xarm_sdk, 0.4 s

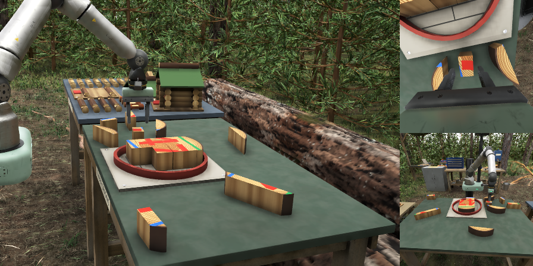R 514 218 97, 1 -1 -100, -99 12 -1, 55. Base. Camera 170 -1289 497, 35 89 -28, 93 -36 4
arm.set_servo_cartesian([513.6, 217.9, 97.3, -179.6, -0.2, -96.8])
arm.set_gripper_position(421)
base.move(0.0, 0.0, 0.0)

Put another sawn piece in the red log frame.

arm.set_servo_cartesian([514.3, 218.2, 87.2, -179.8, -0.2, -96.6])
